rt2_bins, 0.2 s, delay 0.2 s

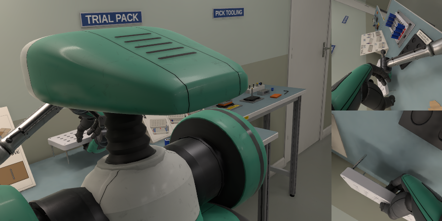R 785 -356 107, 96 -20 21, 21 -4 -98, 11, tips 16 33 124, 21 62 126, 4 56 125, -13 55 122, -28 62 109. L 511 -175 215, 55 13 -83, -22 97 0, 32, tips 15 -24 124, 24 -71 126, 6 -70 125, -10 -41 66, -21 -39 60. Base. Camera -295 261 529, 70 -66 -27, -70 -71 -6

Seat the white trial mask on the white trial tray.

0 98 117 140 128 128 128 255 128 128 128 128 128 128 128 128 128 128 128 128 128 128 128 128 128 128 128 128 128 169 128 128 128 128 128 128 128 128 128 128 128 128 128 128 128 128 128 128
